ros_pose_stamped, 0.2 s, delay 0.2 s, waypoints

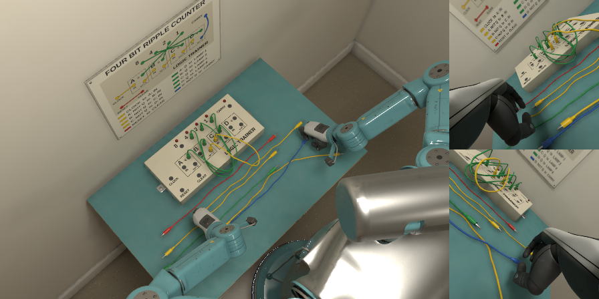R 370 -254 48, 0 -1 -100, 100 0 0, 4, tips 17 33 107, 18 61 108, 7 43 74. L 392 191 90, 0 0 -100, -100 -8 0, 4, tips 18 -33 106, 18 -61 107, 6 -43 75. Base. Camera 151 345 1387, 27 -26 -93, -69 -73 0
right_pose: {position: {x: 0.3705, y: -0.2538, z: 0.0477}, orientation: {x: 0.708, y: 0.706, z: -0.003, w: 0.001}}
right_gripper: {position: 0.0042}
right_thumb: {thumb_x: 0.0175, thumb_y: 0.0328, thumb_z: 0.1066}
right_index: {index_x: 0.0182, index_y: 0.0607, index_z: 0.1077}
right_middle: {middle_x: 0.0065, middle_y: 0.0434, middle_z: 0.0742}
left_pose: {position: {x: 0.3915, y: 0.1909, z: 0.0901}, orientation: {x: -0.734, y: 0.679, z: -0.002, w: 0.001}}
left_gripper: {position: 0.0040}
left_thumb: {thumb_x: 0.0176, thumb_y: -0.0329, thumb_z: 0.1062}
left_index: {index_x: 0.0181, index_y: -0.0605, index_z: 0.1073}
left_middle: {middle_x: 0.0058, middle_y: -0.0433, middle_z: 0.0745}
base: {forward: 0.0000, left: 0.0000, turn_left: 0.000}

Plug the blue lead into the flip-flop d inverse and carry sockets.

right_pose: {position: {x: 0.3925, y: -0.2453, z: 0.0553}, orientation: {x: 0.673, y: 0.739, z: 0.001, w: 0.001}}
right_gripper: {position: 0.0044}
right_thumb: {thumb_x: 0.0175, thumb_y: 0.0335, thumb_z: 0.1063}
right_index: {index_x: 0.0180, index_y: 0.0614, index_z: 0.1078}
right_middle: {middle_x: 0.0065, middle_y: 0.0431, middle_z: 0.0740}
left_pose: {position: {x: 0.3919, y: 0.1904, z: 0.0900}, orientation: {x: -0.734, y: 0.679, z: -0.002, w: 0.001}}
left_gripper: {position: 0.0036}
left_thumb: {thumb_x: 0.0178, thumb_y: -0.0335, thumb_z: 0.1063}
left_index: {index_x: 0.0180, index_y: -0.0605, index_z: 0.1072}
left_middle: {middle_x: 0.0061, middle_y: -0.0433, middle_z: 0.0739}
base: {forward: -0.0001, left: 0.0000, turn_left: 0.000}
